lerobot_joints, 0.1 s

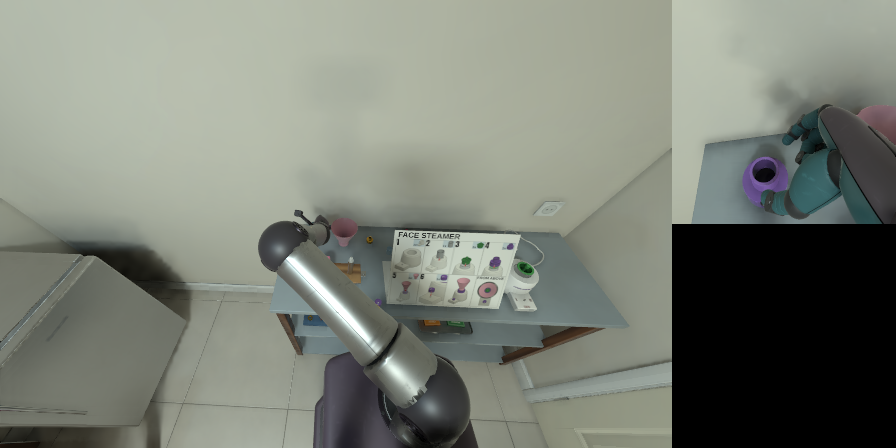R joints -49 73 -36 83 -15 -13 107, 681 264 89, 28 48 -83, 86 -50 0, 38, tips 15 10 124, 15 83 126, 6 44 74, -10 40 66, -22 39 60. Torso joints 791. Base. Head 0 49. Camera 21 156 874, 66 0 -75, 0 -100 0
{"j1.pos": -48.5, "j2.pos": 72.8, "j3.pos": -35.9, "j4.pos": 82.7, "j5.pos": -14.8, "j6.pos": -12.8, "j7.pos": 106.8, "grip.pos": 40, "thumb_x.pos": 14.6, "thumb_y.pos": 10.1, "thumb_z.pos": 124.4, "index_x.pos": 15.0, "index_y.pos": 83.2, "index_z.pos": 125.5, "middle_x.pos": 6.1, "middle_y.pos": 43.8, "middle_z.pos": 74.0, "ring_x.pos": -9.9, "ring_y.pos": 40.0, "ring_z.pos": 66.3, "little_x.pos": -21.6, "little_y.pos": 38.9, "little_z.pos": 59.8, "t1.pos": 791.0, "forward.pos": 0.0, "left.pos": 0.0, "turn_left.pos": 0.0, "pan.pos": 0.0, "tilt.pos": 48.6}

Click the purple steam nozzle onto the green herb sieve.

{"j1.pos": -48.5, "j2.pos": 73.5, "j3.pos": -35.9, "j4.pos": 82.1, "j5.pos": -14.5, "j6.pos": -12.7, "j7.pos": 106.8, "grip.pos": 40, "thumb_x.pos": 14.7, "thumb_y.pos": 10.2, "thumb_z.pos": 124.4, "index_x.pos": 15.0, "index_y.pos": 83.4, "index_z.pos": 125.6, "middle_x.pos": 6.1, "middle_y.pos": 43.9, "middle_z.pos": 74.0, "ring_x.pos": -9.9, "ring_y.pos": 39.9, "ring_z.pos": 65.9, "little_x.pos": -21.0, "little_y.pos": 39.6, "little_z.pos": 59.1, "t1.pos": 791.0, "forward.pos": 0.0, "left.pos": 0.0, "turn_left.pos": 0.0, "pan.pos": -0.1, "tilt.pos": 48.7}
